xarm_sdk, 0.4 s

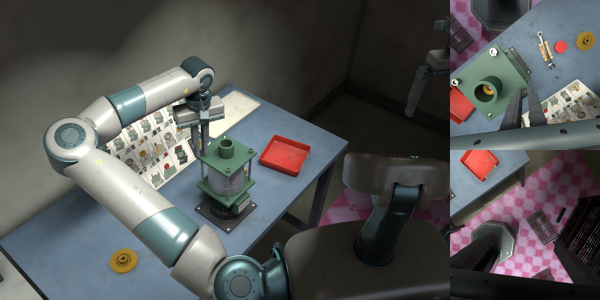R 455 -345 419, 1 0 -100, 0 -100 0, 128. L 539 266 268, 1 0 -100, -23 97 0, 12. Base. Camera -313 318 1088, 71 -10 -69, -14 -99 0
right.set_servo_cartesian([454.6, -344.7, 418.7, 180.0, -0.3, 0.0])
right.set_gripper_position(850)
left.set_servo_cartesian([538.8, 266.0, 268.4, -179.9, 0.4, -166.6])
left.set_gripper_position(80)
base.move(0.0, 0.0, 0.0)

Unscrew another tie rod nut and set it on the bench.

right.set_servo_cartesian([454.8, -344.9, 418.5, 180.0, -0.3, 0.0])
left.set_servo_cartesian([538.7, 265.1, 267.0, -179.8, -0.1, -98.9])
left.set_gripper_position(0)
